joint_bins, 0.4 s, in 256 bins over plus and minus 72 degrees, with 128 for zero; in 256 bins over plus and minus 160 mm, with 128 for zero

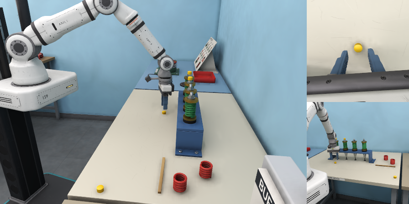R joints -29 59 82 0 39 0, 606 299 49, 0 -1 -100, -48 87 0, 42. Torso joints 591. Base. Camera 928 -724 507, -32 87 -38, 94 35 1

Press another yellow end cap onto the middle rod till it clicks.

128 130 127 128 127 128 97 128 128 128 128
